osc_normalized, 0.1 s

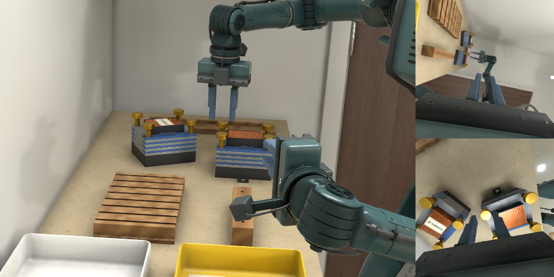R 391 -328 115, 0 0 -100, -94 34 0, 34. L 410 212 219, 9 -100 1, 1 1 100, 17. Base. Camera 646 1118 553, -15 -94 -32, -99 14 5

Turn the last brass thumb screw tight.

[0.087, -0.032, 0.030, 0.002, 0.001, 0.111, 0.39, 0.000, 0.000, 0.000, 0.000, 0.000, 0.000, 0.69, 0.000, 0.000, 0.000]
